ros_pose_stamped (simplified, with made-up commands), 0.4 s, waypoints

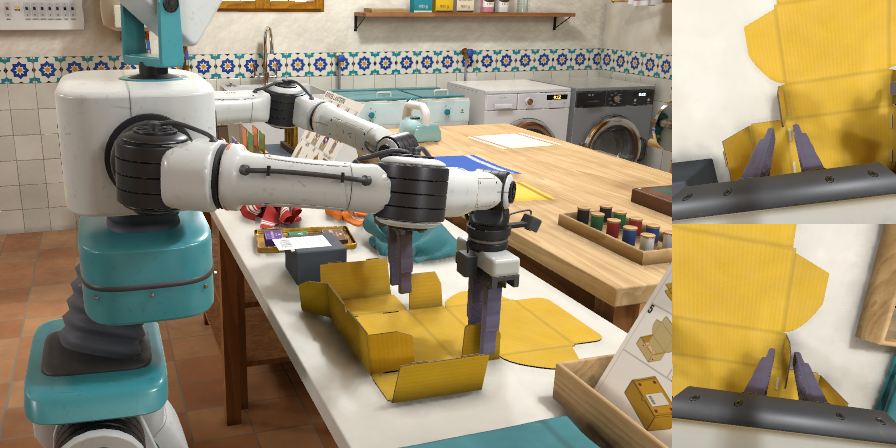R 561 -150 38, 0 0 -100, -1 -100 0, 34. L 512 88 58, 5 0 -100, 0 -100 0, 34. Base. Camera 0 -1149 578, 28 91 -29, 96 -29 1
right_pose: {position: {x: 0.5610, y: -0.1495, z: 0.0381}, orientation: {x: 1.000, y: -0.003, z: 0.002, w: 0.001}}
right_gripper: {position: 0.0340}
left_pose: {position: {x: 0.5123, y: 0.0882, z: 0.0578}, orientation: {x: 1.000, y: -0.001, z: 0.027, w: 0.000}}
left_gripper: {position: 0.0336}
base: {forward: 0.0000, left: 0.0000, turn_left: 0.000}

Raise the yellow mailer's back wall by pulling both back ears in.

right_pose: {position: {x: 0.5614, y: -0.1499, z: 0.0380}, orientation: {x: 1.000, y: -0.005, z: 0.002, w: 0.001}}
left_pose: {position: {x: 0.5127, y: 0.0864, z: 0.0590}, orientation: {x: 1.000, y: -0.006, z: 0.027, w: 0.001}}
base: {forward: -0.0001, left: 0.0000, turn_left: 0.000}
